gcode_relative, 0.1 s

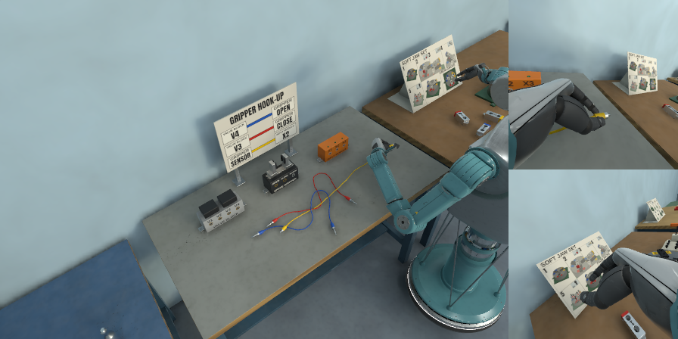R 521 -368 231, 74 35 -57, 43 -90 1, 15, tips 15 26 124, 15 68 125, 6 44 74. L 485 105 86, -8 -82 -57, -99 13 -5, 2, tips 18 -35 124, 16 -59 125, 7 -45 63. Base. Camera -304 1173 1301, 64 -29 -72, -53 -84 -14

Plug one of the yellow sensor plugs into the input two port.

T2 G91 G1 X1.7 Y3.5 Z1.5 A0.0 B0.0 C2.0 S0.0
